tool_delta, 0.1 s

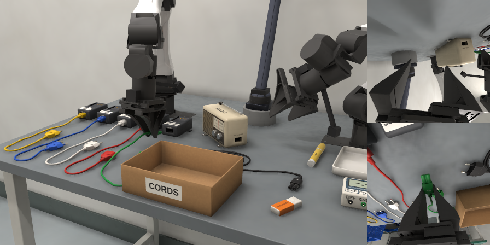R -82 347 948, -7 99 -15, 85 -2 -52, 19. L 254 317 990, -62 57 54, -77 -32 -55, 75. Camera 1169, 0 32 95, 100 1 0

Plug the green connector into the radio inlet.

R498504496500500498490 L500500500500500500500
